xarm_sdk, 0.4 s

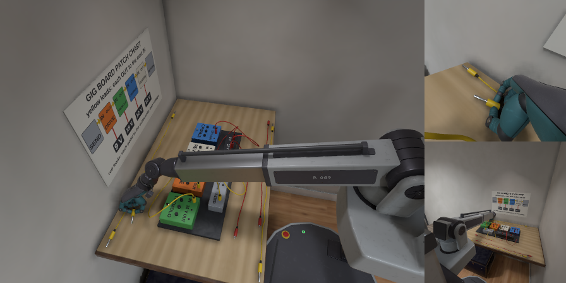R 842 210 5, -12 32 -94, 93 36 0, 0, tips 19 35 104, 21 57 103, 7 33 78, -8 29 71, -16 30 61. Base. Camera 379 538 902, 24 -65 -72, -94 -34 -1
arm.set_servo_cartesian([842.0, 210.0, 5.1, 179.8, -19.9, 111.0])
arm.set_gripper_position(0)
arm.move_thumb(18.6, 35.4, 104.3)
arm.move_index(21.5, 57.5, 103.3)
arm.move_middle(6.6, 32.9, 78.1)
arm.move_ring(-8.3, 29.2, 71.4)
arm.move_little(-16.2, 29.9, 61.4)
base.move(0.0, 0.0, 0.0)

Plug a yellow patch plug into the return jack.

arm.set_servo_cartesian([842.7, 210.4, 2.6, 179.7, -19.9, 111.1])
arm.set_gripper_position(2)
arm.move_thumb(18.7, 34.4, 104.3)
arm.move_index(20.6, 57.5, 103.3)
arm.move_middle(6.6, 32.7, 79.4)
arm.move_ring(-8.3, 30.0, 72.8)
arm.move_little(-16.2, 30.4, 61.9)
